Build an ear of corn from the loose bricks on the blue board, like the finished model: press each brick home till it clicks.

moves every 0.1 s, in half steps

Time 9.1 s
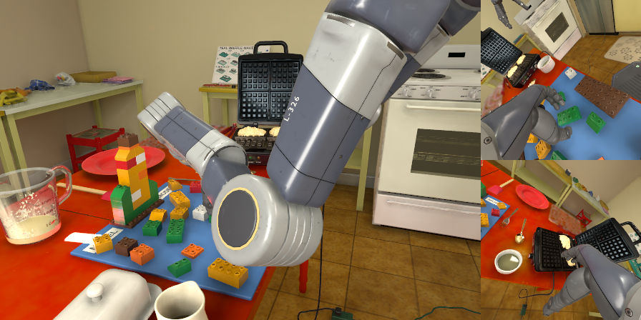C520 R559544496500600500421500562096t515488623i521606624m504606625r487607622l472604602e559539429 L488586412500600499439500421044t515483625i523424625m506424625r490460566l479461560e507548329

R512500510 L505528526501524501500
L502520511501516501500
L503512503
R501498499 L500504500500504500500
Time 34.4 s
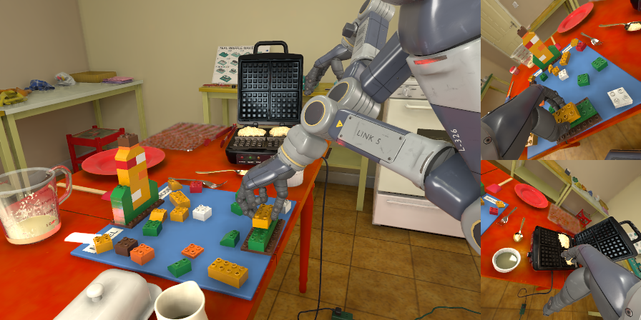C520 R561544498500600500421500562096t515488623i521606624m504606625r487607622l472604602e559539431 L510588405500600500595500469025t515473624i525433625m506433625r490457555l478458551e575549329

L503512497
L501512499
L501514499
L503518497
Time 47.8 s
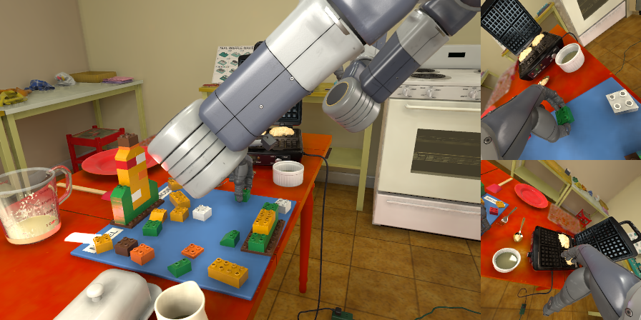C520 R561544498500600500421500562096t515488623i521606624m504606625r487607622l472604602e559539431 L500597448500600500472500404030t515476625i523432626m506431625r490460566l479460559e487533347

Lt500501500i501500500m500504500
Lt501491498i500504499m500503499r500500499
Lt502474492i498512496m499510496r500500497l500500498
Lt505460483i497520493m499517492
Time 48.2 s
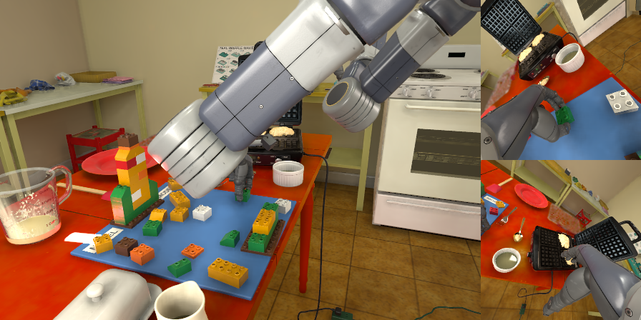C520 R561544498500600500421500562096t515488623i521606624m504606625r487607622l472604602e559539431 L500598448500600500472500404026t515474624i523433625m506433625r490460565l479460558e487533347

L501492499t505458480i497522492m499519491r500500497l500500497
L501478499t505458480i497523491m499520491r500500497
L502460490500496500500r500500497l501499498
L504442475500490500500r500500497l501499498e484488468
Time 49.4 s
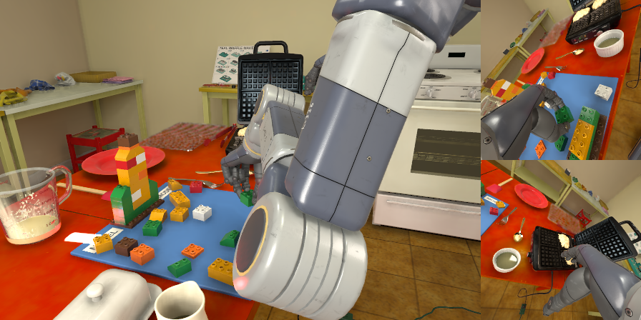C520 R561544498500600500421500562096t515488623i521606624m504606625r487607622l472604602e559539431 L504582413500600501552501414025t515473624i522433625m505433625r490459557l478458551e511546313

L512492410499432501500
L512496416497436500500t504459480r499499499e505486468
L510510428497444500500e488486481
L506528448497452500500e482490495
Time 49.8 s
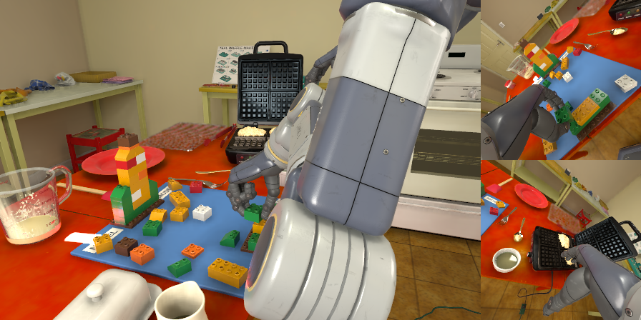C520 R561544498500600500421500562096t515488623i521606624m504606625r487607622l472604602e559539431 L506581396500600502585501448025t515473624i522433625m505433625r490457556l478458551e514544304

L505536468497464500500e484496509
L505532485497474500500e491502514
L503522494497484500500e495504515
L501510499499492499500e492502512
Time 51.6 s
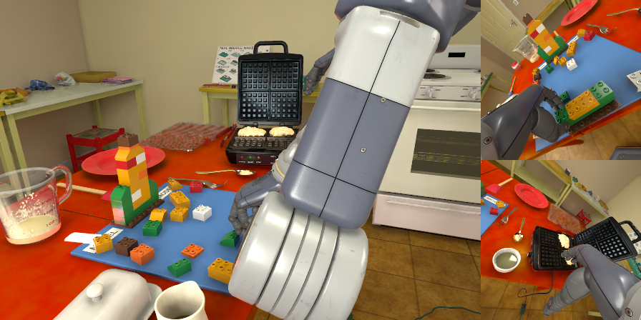C520 R561544498500600500421500562096t515488623i521606624m504606625r487607622l472604602e559539431 L507591393500600500595500468025t514473624i522433625m505433625r489457556l478458551e511544308

L503520497
L503522497t506459480i499523492
L502520496497500500500
hold
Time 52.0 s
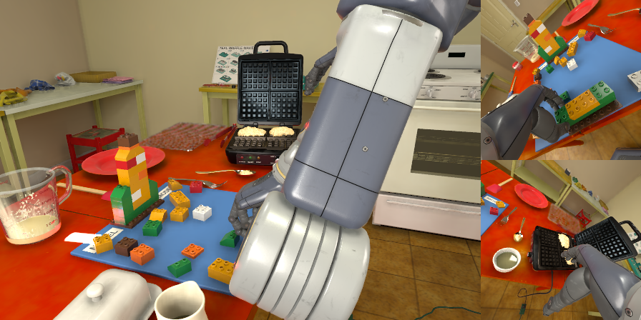C520 R561544497500600500421500562096t515488623i521606624m504606625r487607622l472604602e559539431 L507591393499600501595501469025t514473624i523434625m505433624r489457556l478458551e511544308

L503520497
hold
hold
Le491496503
Le463484513
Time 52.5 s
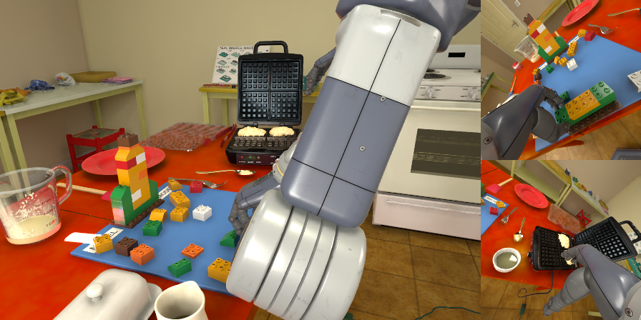C520 R561544498500600500421500562096t515488623i521606624m504606625r487607622l472604602e559539431 L507591393499600501595501469025t514473624i523434625m505433624r489457556l478458551e510544309

Le434472526
L501520499e424464535
L501520499499500499500e423460544
Le426456550
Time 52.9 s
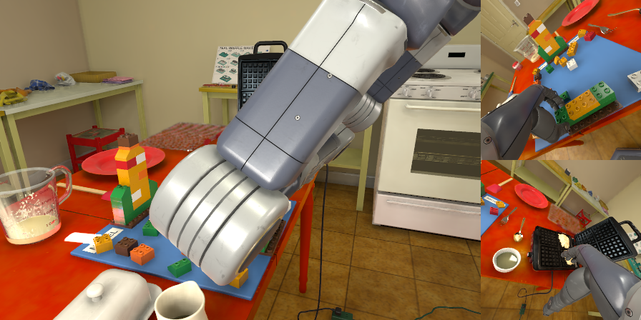C520 R561544497500600500421500562096t515488623i521606624m504606625r487607622l472604602e559539431 L507592393499600501595501469025t514473624i523434625m505433624r489457556l478458551e495537315

L501518499e431452555
Le437448564
Le444446569
Le452444575
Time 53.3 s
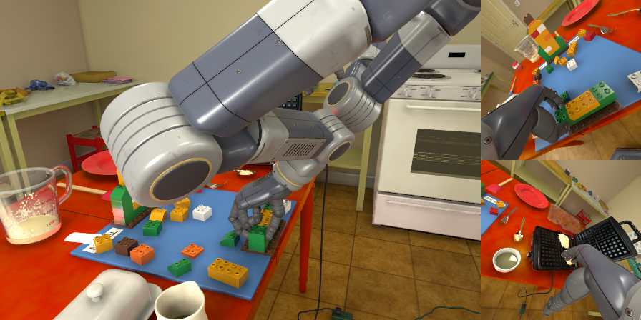C520 R561544497500600500421500562096t515488623i521606624m504606625r487607622l472604602e559539431 L507592393500600501595501469025t514473624i523434625m505433624r489457556l478458551e481525328

Le459442579
L500518500e468442584
Le478442585
Le487440589
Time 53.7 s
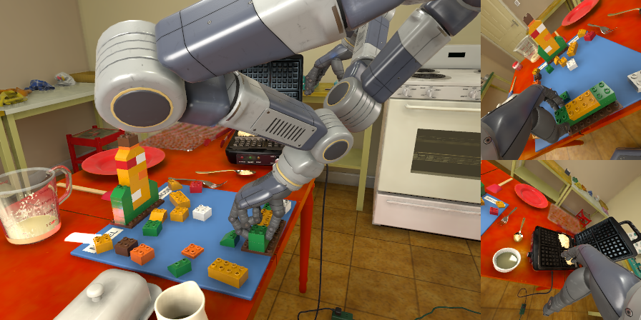C520 R561544497500600500421500562096t515488623i521606624m504606625r487607622l472604602e559539431 L507592393500600500595500469025t514474624i523434625m505433624r489457556l478458551e473512345

L503518500500500500500e496442593
Le506446592
L501516501e515446590
Le516468561
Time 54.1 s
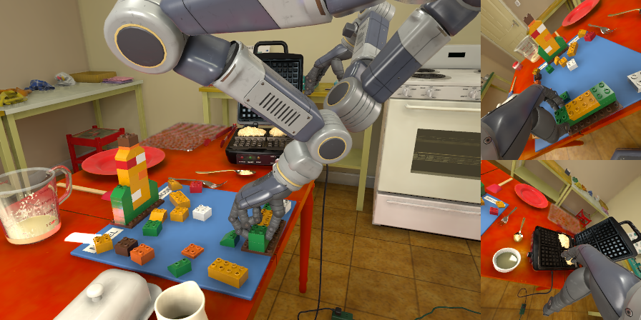C520 R561544498500600500421500562096t515488623i521606624m504606625r487607622l472604602e559539431 L507592393499600500595501469025t514474624i523434625m505433624r489457556l478458551e473498364

hold
hold
hold
Le495532472
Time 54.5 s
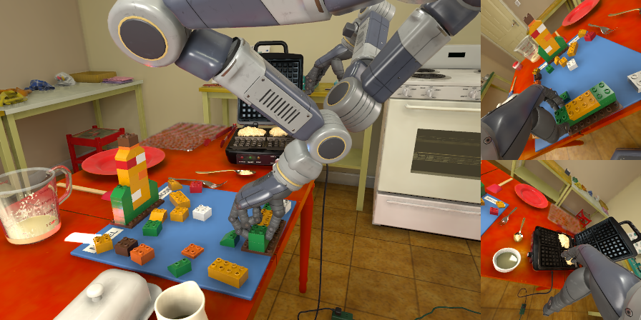C520 R561544497500600500421500562096t515488623i521606624m504606625r487607622l472604602e559539431 L507592393500600500595501469025t514474624i523434625m505433624r489457556l478458551e474496366

Le491554440
Le494562429
L501518499e501564428
Le507564428
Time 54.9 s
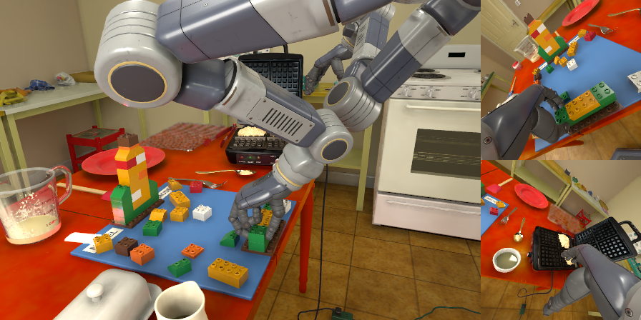C520 R561544497500600500421500562096t515488623i521606624m504606625r487607622l472604602e559539431 L507592393500600501595501469025t514474624i523434625m505433624r489457556l478458551e472506352

Le514564430
Le521562431
Le528560430
Le534560433
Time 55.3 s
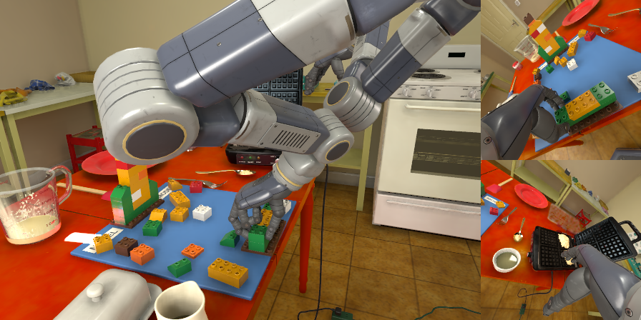C520 R561543497500600500421500562096t515488623i521606624m504606625r487607622l472604602e559539431 L507592393500600501595501469025t514474624i523434625m505433624r489457556l478458551e476518337

L501518499e539558436
Le543556441
Le550552445
Le556550448
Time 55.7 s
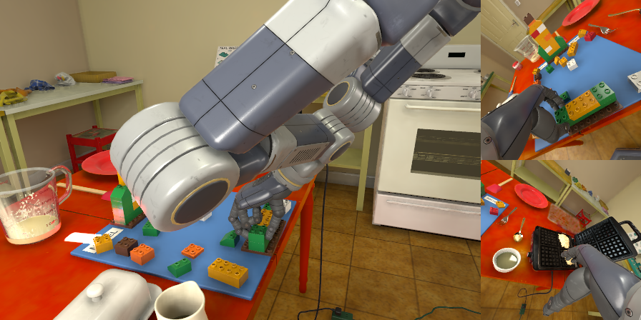C520 R561544498500600500421500562096t515488623i521606624m504606625r487607622l472604602e559539431 L507592393500600501595501469025t514474624i523434625m505433624r489457556l478458551e485529324

Le558546451
L503520497497502500500e561544457
Le564540460
Le565536464
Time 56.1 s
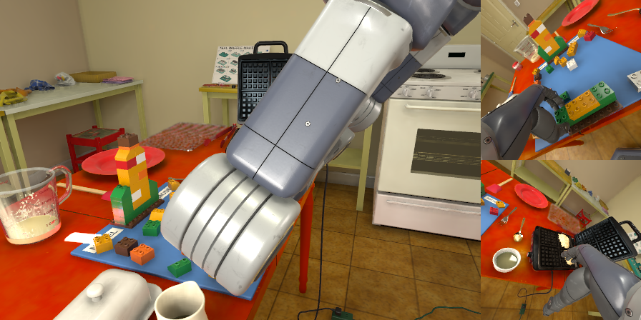C520 R561544498500600500421500562096t515488623i521606624m504606625r487607622l472604602e559539431 L507591393499600501595501469025t514473624i523434625m505433624r489457556l478458551e497538314

L503520497499500499500e566532469
Lt506460482i497521493m500518493e565530473
L503514497t502479494i499510497m500509497e547520483
L501504499t500501500i501500500m500501500e521510494
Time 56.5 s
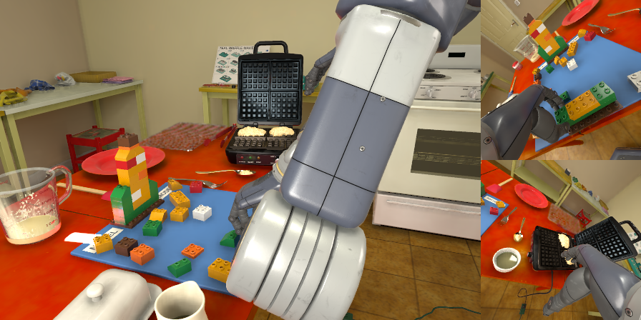C520 R561544498500600500421500562096t515488623i521606624m504606625r487607622l472604602e559539431 L507591393500600501595501469026t514474624i523433625m505433624r489457556l478458551e510544309

L501500499t500502500i501499500m500499500e507502499
L501498499t500502500i500498500m500498500e501500499
L503496497t500502500i500496500m500496500
L503494497t500508500i500491500m500491500r500501502l500501502
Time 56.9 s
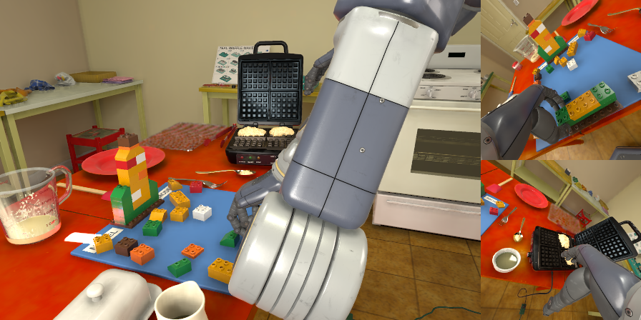C520 R561544498500600500421500562096t515488623i521606624m504606625r487607622l472604602e559539431 L507591393500600500595500469032t514477624i524431625m505430624r489457556l478458551e511545309

L499484499t501507500i500493500r500501504
L494472500t501504500i500496500m501497500r501503505l501502505
L472468502500504500500r500501506l501501503
L436472502500508500500m501501500
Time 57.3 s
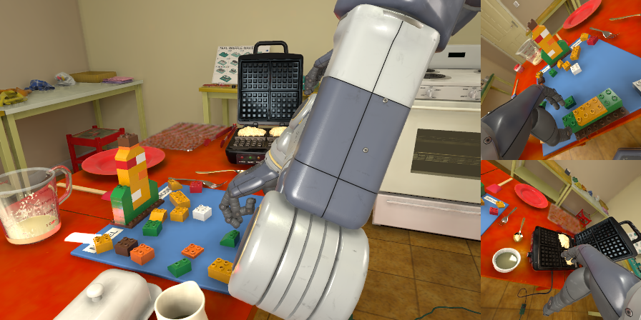C520 R561544498500600500421500562096t515488623i521606624m504606625r487607622l472604602e559539431 L502585393500600500594500467045t515483624i524424625m506424624r490460562l478460556e511544308

L409484502500516500500m500500501r500499503l500500502
L395498504500522500500r500500502
L389504504500526500500r500500502
L389506504501530501500l500500502
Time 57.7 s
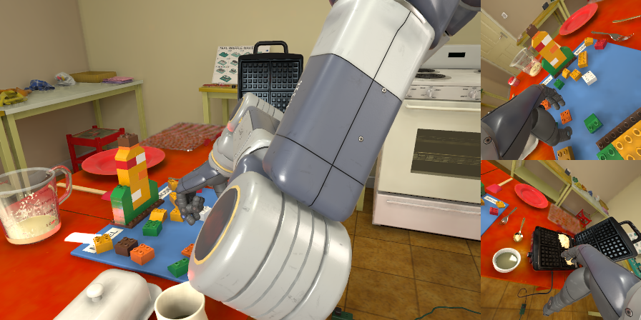C520 R561544498500600500421500562096t515488623i521606624m504606625r487607622l472604602e559539431 L482585394501600499589499454045t515483624i524424625m506424625r490460565l478460557e504538303

L389506504501530501500r500500501
L389504504501530501500
L391504506503530500500l501501501
L391506506503530500500
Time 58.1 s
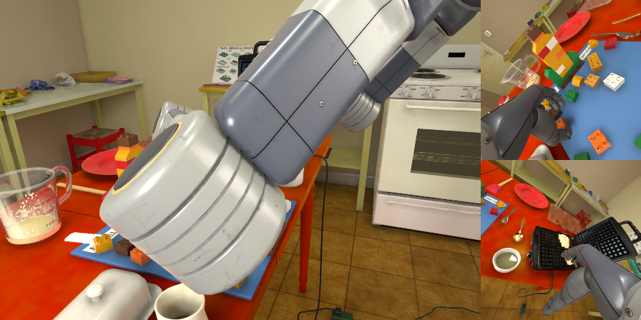C520 R561544498500600500421500562096t515488623i521606624m504606625r487607622l472604602e559539431 L458586395500600499576499435045t515483624i524424625m506424625r490460566l478460559e493526301

L392504504501528501500
L399504503501526501500e439434529
L414506504500522500500
L426508503501518501500
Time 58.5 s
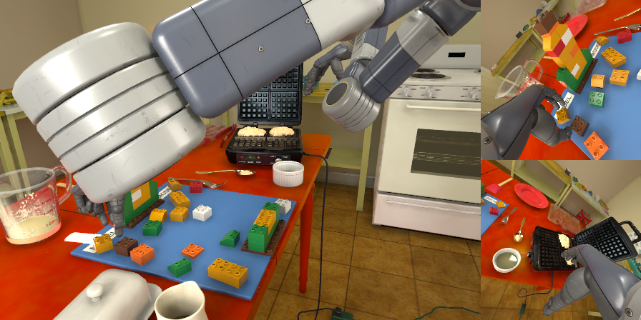C520 R561544498500600500421500562096t515488623i521606624m504606625r487607622l472604602e559539431 L434588397501600500560499420045t515483624i524424625m506424625r490460566l479461560e480513306

L450512502501514501500
L470516500501510501500
L489514500501508501500
L499508499
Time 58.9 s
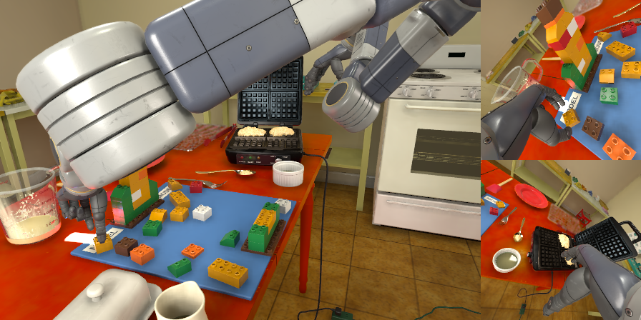C520 R561544498500600500421500562096t515488623i521606624m504606625r487607622l472604602e559539431 L428590397500600500554500416045t515483624i524424625m506424625r490460566l479461560e478512311

L503504500
hold
hold
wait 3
L503500500
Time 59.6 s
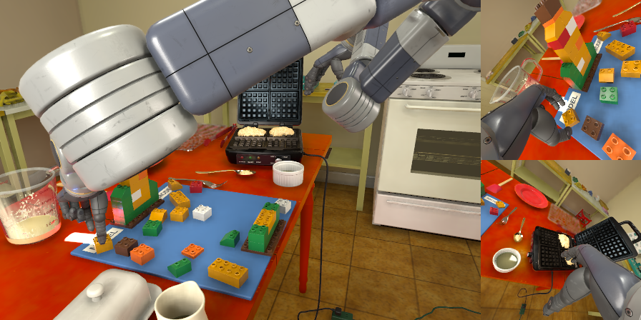C520 R561544497500600500421500562096t515488623i521606624m504606625r487607622l472604602e559539431 L428591397500600500554501416045t515483624i524424625m506424625r490460566l479461560e478513311

L504512502
L506526500e498508513
L506528500
L503522500
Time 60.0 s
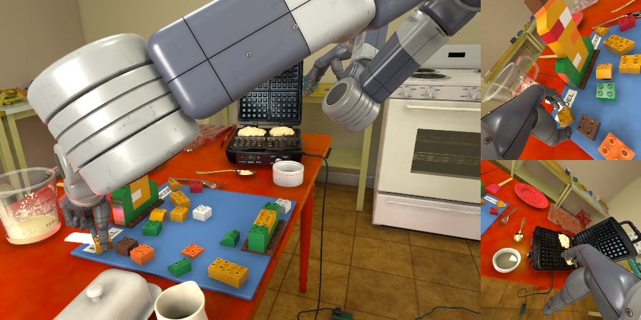C520 R561544498500600500421500562096t515488623i521606624m504606625r487607622l472604602e559539431 L429596397500600500554500416045t515483624i524424625m506424625r490460566l479461560e478514312

L503512500
hold
hold
hold
Lt500495501i500505500m500505500
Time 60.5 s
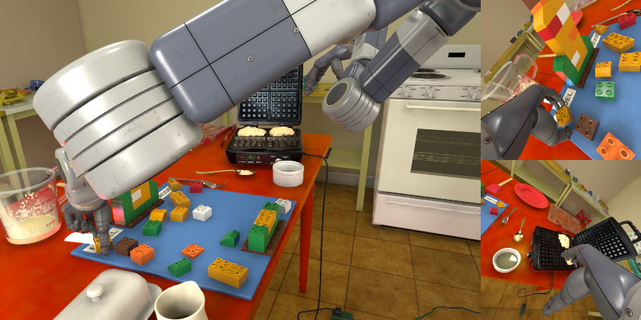C520 R561544497500600500421500562096t515488623i521606624m504606625r487607622l472604602e559539431 L429598397500600500554501416044t515483624i524424625m506424625r490460566l479461560e479515313

hold
Li500504500m500505500
Lt500495500i500504500m500505500
Lt500495500i500504500m500505500
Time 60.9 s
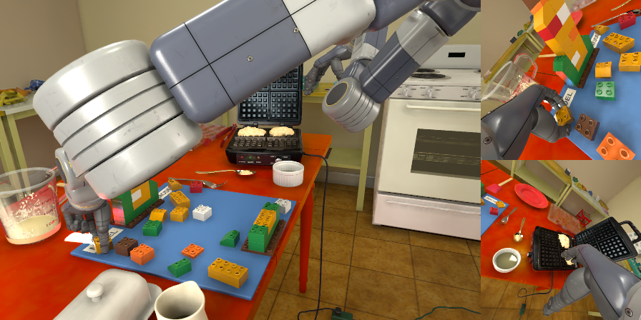C520 R561544498500600500421500562096t515488623i521606624m504606625r487607622l472604602e559539431 L429598397500600500554501416031t515477625i524430625m506431626r490460566l479461560e479515313

Lt500495500i500504500m500505500
Lt500499499i500504500m500501499
Lt501490497i499503499m500504498
Lt502473491i498511497m500512495r500500497l500500498
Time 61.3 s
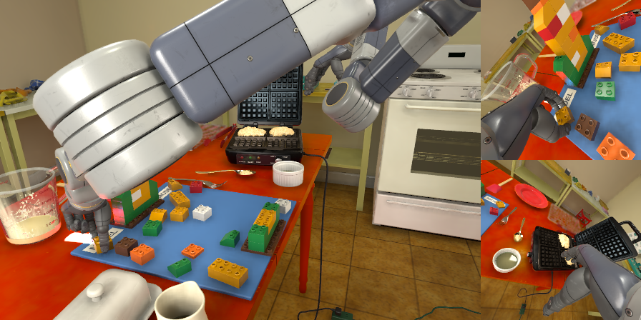C520 R561544498500600500421500562096t515488623i521606624m504606625r487607622l472604602e559539431 L429597397500600500554501416028t515475624i524432625m506433625r490460566l479461560e479515313

Lt504459483i498518494m499519492
L503490500t505458480i498521492m499521490r500500497l501500497
L503474500i497522492m499522490r500500497
L515454502500498500500l501499497
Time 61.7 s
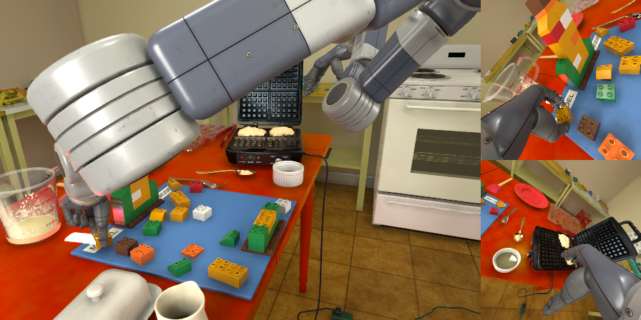C520 R561544498500600500421500562096t515488623i521606624m504606625r487607622l472604602e559539431 L429594397500600500554501416025t515473624i524433625m508433625r490460562l479461556e478514312

L539440504500494500500r500500497
L569446507497490500500l500500498
L594468511497484500500r500499497l500500498
L607484513500478500500
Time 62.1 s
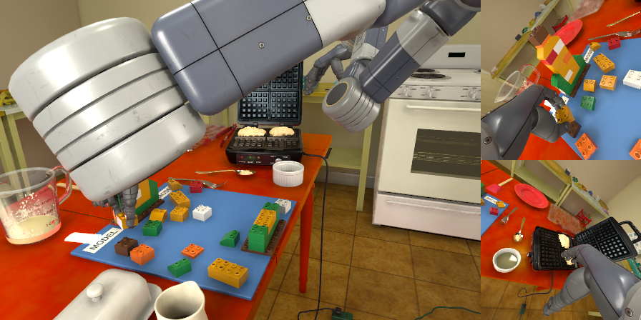C520 R561544497500600500421500562096t515488623i521606624m504606625r487607622l472604602e559539431 L445585399500600499562500421025t515473624i523433625m508433625r490459559l479460553e480512306

L608490514500474500500
L607488515500474500500r500499498l500499498
L608488517500474500500e533558515
L608490514500474500500
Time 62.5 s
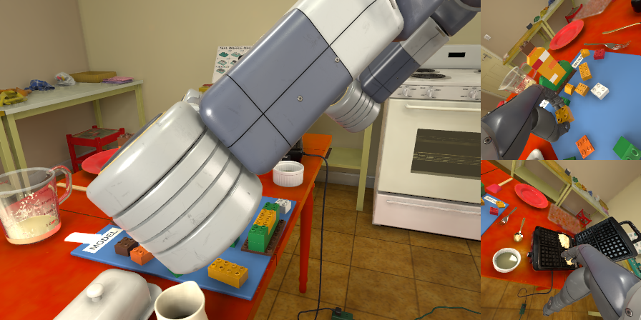C520 R561544497500600500421500562096t515488623i521606624m504606625r487607622l472604602e559539431 L465583402500600500575500433025t515473624i523433625m508433625r490458557l479459551e489525305

L608490514500474500500r499499499l500499499
L608488514499474499500
L608488514497474500500
L607490513499476501500
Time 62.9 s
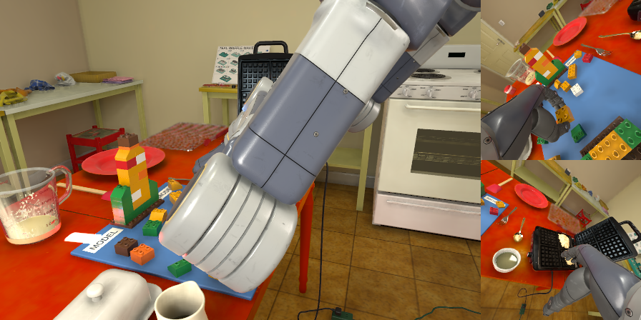C520 R561544498500600500421500562096t515488623i521606624m504606625r487607622l472604602e559539431 L492580406500600500588500452025t515473624i523433625m508433625r490458556l478458551e497538314

L600492511500478500500
L587496509499480499500e539540560
L573504508497482500500
L552512506499486501500
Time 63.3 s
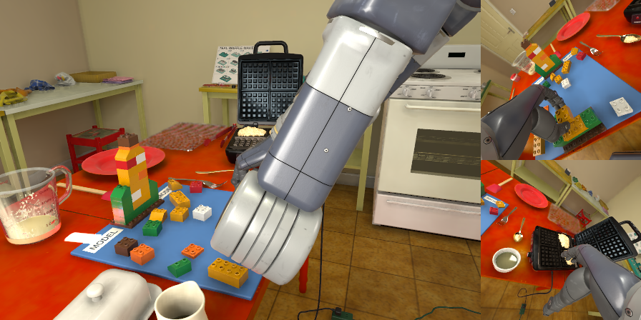C520 R561544498500600500421500562096t515488623i521606624m504606625r487607622l472604602e559539431 L508579408500600500593500464025t515473624i523433625m508433625r490458556l478458551e506548327

L530520503500492500500
L513520499500496500500
L504512499
L501504499
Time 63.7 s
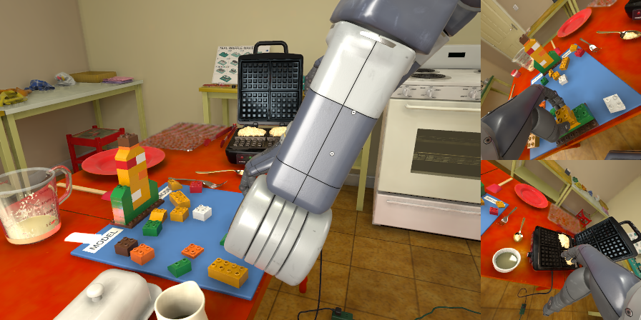C520 R561544498500600500421500562096t515488623i521606624m504606625r487607622l472604602e559539431 L512583408499600500595500468025t515473624i523433625m508433625r490458556l478458551e509549329

hold
hold
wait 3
L503504497t506459481m497523490r500499500
L504510496
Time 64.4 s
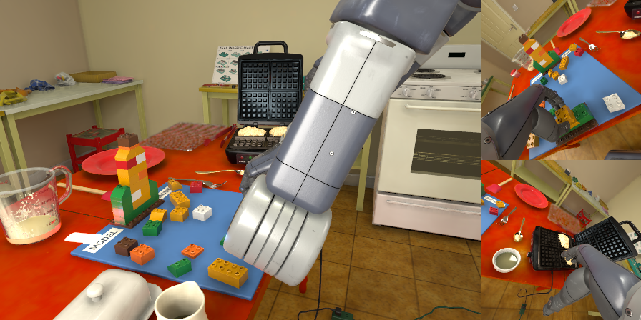C520 R561544498500600500421500562096t515488623i521606624m504606625r487607622l472604602e559539431 L512584408500600500595500468025t516473624i523433625m506433625r490457556l478458551e509549328

L504512496
L503510497
L501512499m500520490
L501516499
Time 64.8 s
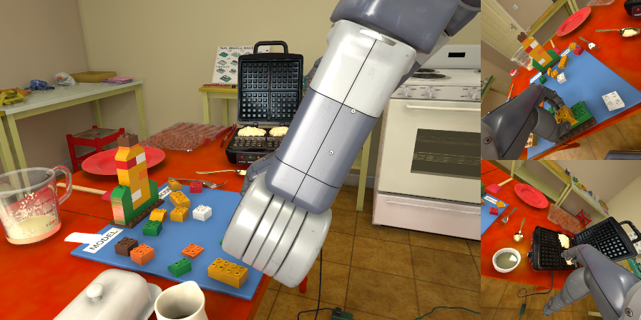C520 R561544498500600500421500562096t515488623i521606624m504606625r487607622l472604602e559539431 L512585408499600500595501468025t517473624i522433625m506434625r490457556l478458551e509549328

L501522499
L501528499t504458480i498521493
L501528499
hold
hold
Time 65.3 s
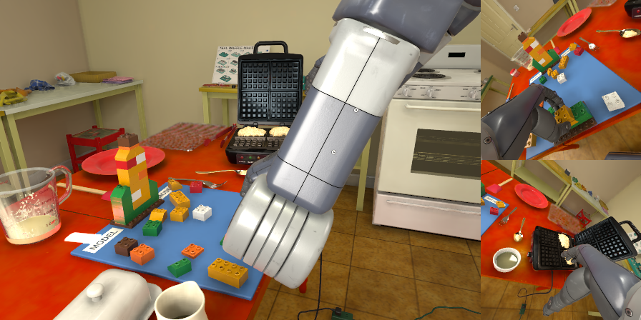C520 R561544497500600500421500562096t515488623i521606624m504606625r487607622l472604602e559539431 L512586408499600501595501468025t517473624i522433625m506435624r490457556l478458550e508549327

L501508499
L501492499497502497500
L500488500499504499500
L500490500500508500500
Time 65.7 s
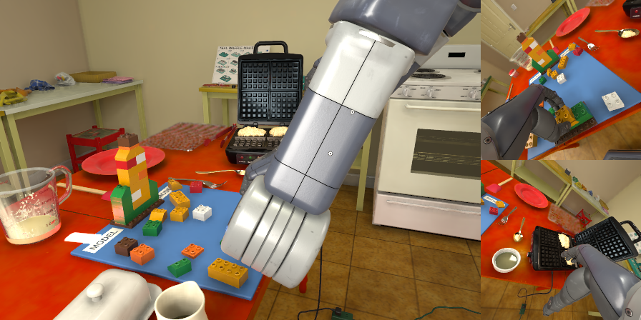C520 R561544498500600500421500562096t515488623i521606624m504606625r487607622l472604602e559539431 L512584408500600500594500467025t517473624i522432625m506434624r490457556l478458550e508549327

L503496497
L503502497
L501506499
L500510500
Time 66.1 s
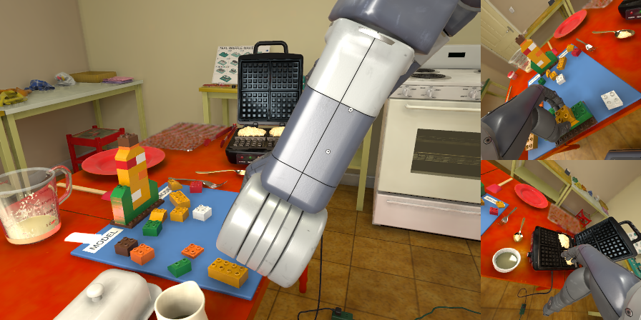C520 R561544498500600500421500562096t515488623i521606624m504606625r487607622l472604602e559539431 L512585408500600500593500464025t517473624i522432625m506434624r490457556l478458550e507548327

L500514500
L501516499
L503524497
L502530496
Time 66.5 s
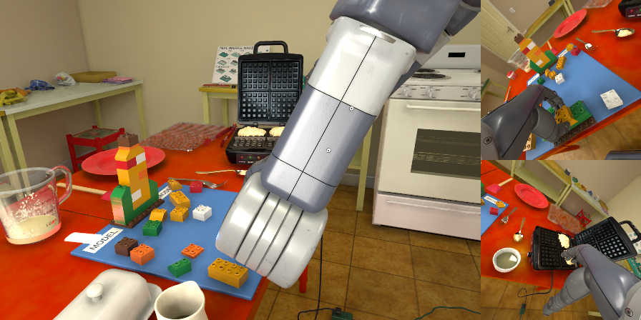C520 R561544497500600500421500562096t515488623i521606624m504606625r487607622l472604602e559539431 L512587408500600501593501464025t515473624i522433625m506434624r490457556l478458550e507548326

L503526497
hold
hold
Le494498503
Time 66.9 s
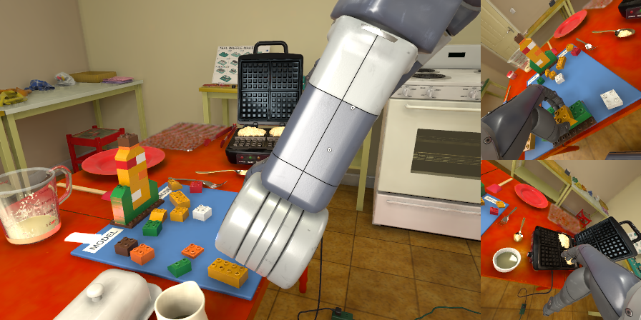C520 R561544497500600500421500562096t515488623i521606624m504606625r487607622l472604602e559539431 L512587408499600502593501464025t516473624i522433625m506434624r490457556l478458550e507548326

Le465482516
Le437464532
Le425452545
Le427446551
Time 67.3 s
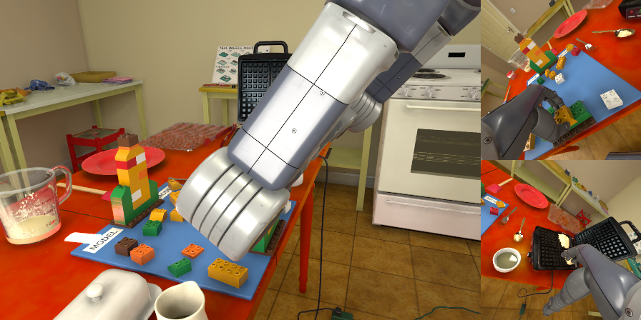C520 R561544497500600500421500562096t515488623i521606624m504606625r487607622l472604602e559539431 L512587408500600502593501464025t515473624i522433625m506434624r490457556l478458550e495541332

L501524499e436442557
Le442438561
Le451434567
L501524499497500500500e459432571
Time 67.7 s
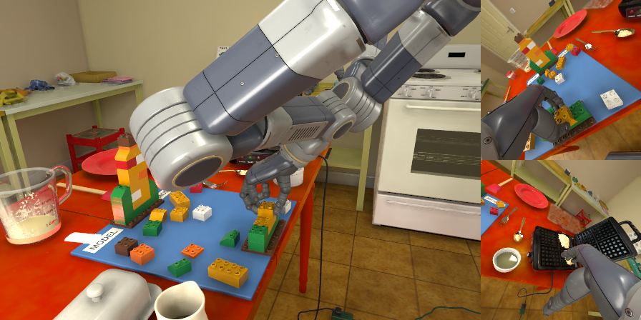C520 R561544497500600500421500562096t515488623i521606624m504606625r487607622l472604602e559539431 L512587408500600501593501464025t515473624i522433625m506434624r490457556l478458550e482527344

Le470430574
L503522500e480430576
Le490428580
Le500428582
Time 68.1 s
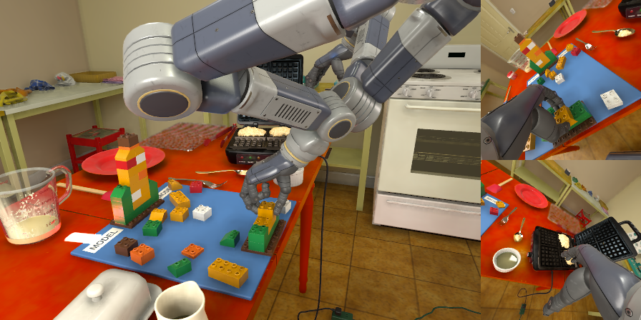C520 R561544497500600500421500562096t515488623i521606624m504606625r487607622l472604602e559539431 L512587408499600501593501464025t515473624i522433625m506434624r490457556l478458550e476510360

Le510430581
Le520432580
Le527440573
hold
